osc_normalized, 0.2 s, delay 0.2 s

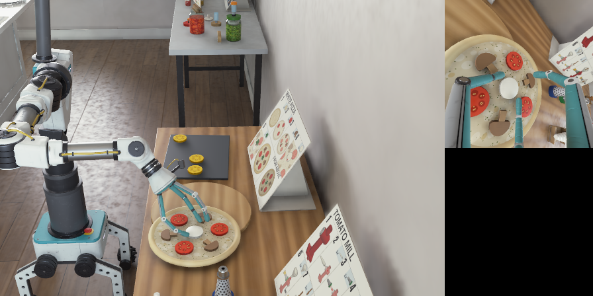R 585 -631 67, 61 -35 -71, -12 -93 35, 75, tips 0 -44 200, 38 22 199, -38 22 199. Base. Camera 607 -1894 1066, 4 86 -50, 100 -4 0

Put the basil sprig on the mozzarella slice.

[-0.064, 0.289, 0.060, 0.001, -0.016, 0.060, 0.25, 0.000, 0.012, 0.000, -0.007, -0.001, 0.000, 0.006, -0.003, 0.000, 0.000, 0.000, 0.000]
